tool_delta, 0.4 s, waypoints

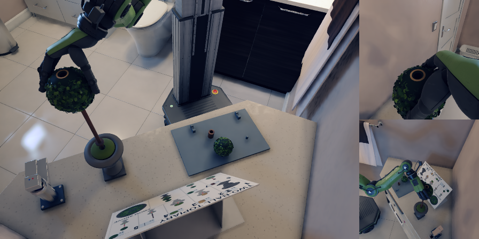R -254 426 384, -4 82 -57, -100 0 7, 96, tips 15 -16 121, 22 106 124, 4 103 126, -13 101 122. Base. Camera 896, 1 82 57, 100 -1 0

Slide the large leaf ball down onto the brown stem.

R495500507498501502495t499513504i499492502m500496500r500499500 B500500499
